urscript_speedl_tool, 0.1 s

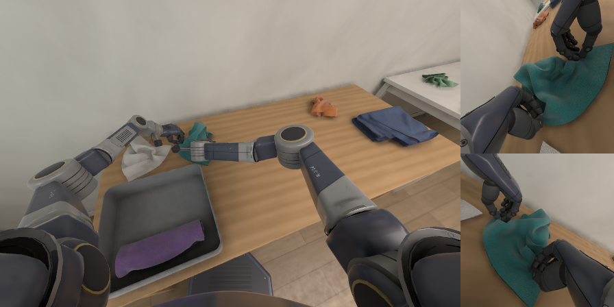R -125 608 471, -5 99 10, 3 -10 99, 0, tips 16 45 120, 21 58 124, 4 60 124, -13 59 122, -27 61 110. L -277 611 558, 1 99 14, -77 10 -64, 1, tips 16 -42 121, 21 -58 124, 4 -58 124, -13 -56 122, -27 -58 110. Base. Head 0 52. Camera 1427, 0 79 62, 100 0 0

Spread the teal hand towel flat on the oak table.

speedl(in_tool([0.000, 0.000, 0.000, -0.13, 0.02, -0.16]), a=5) # right
rq_move(255) # right
set_thumb([0.000, 0.000, 0.000]) # right
set_index([0.000, 0.000, 0.000]) # right
set_middle([0.000, -0.012, 0.000]) # right
set_ring([0.000, 0.000, 0.000]) # right
set_little([0.000, 0.000, 0.000]) # right
speedl(in_tool([0.001, 0.004, 0.001, 0.03, -0.03, -0.27]), a=5) # left
rq_move(255) # left
set_thumb([0.000, 0.000, 0.000]) # left
set_index([0.000, 0.000, 0.000]) # left
set_middle([0.000, 0.000, 0.000]) # left
set_ring([0.000, 0.000, 0.000]) # left
set_little([0.000, 0.000, 0.000]) # left
set_base([0.000, 0.000, 0.00])
set_head([0.00, 0.00])
